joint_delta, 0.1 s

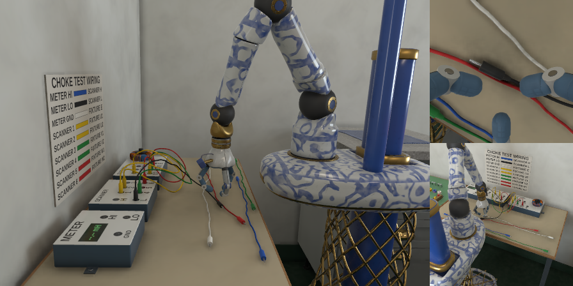R joints -37 34 -30 138 52 19 32, 360 44 842, 1 -2 -100, 33 -95 2, 38, tips 0 -27 133, 23 13 133, -23 14 132. Torso joints 568. Base. Camera 413 1010 1210, -3 -98 -21, -100 3 3

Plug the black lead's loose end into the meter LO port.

R502501504500503497499501t500500500i500500500m500500500 B500500500
